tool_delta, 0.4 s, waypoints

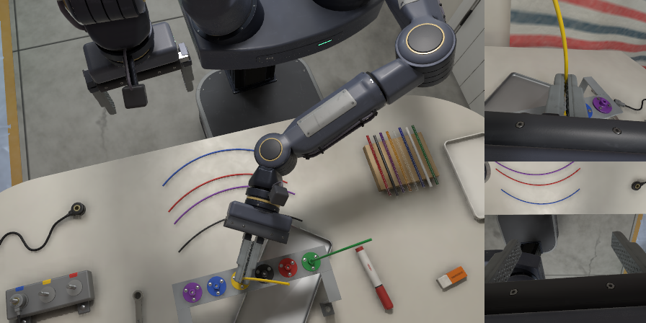R -142 570 319, 0 100 0, -95 0 -32, 110. L -3 772 71, -27 17 -95, -95 -19 24, 3. Camera 941, 0 94 35, 100 1 0

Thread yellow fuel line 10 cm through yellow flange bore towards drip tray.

R500500500500500500500 L489501502500500507498
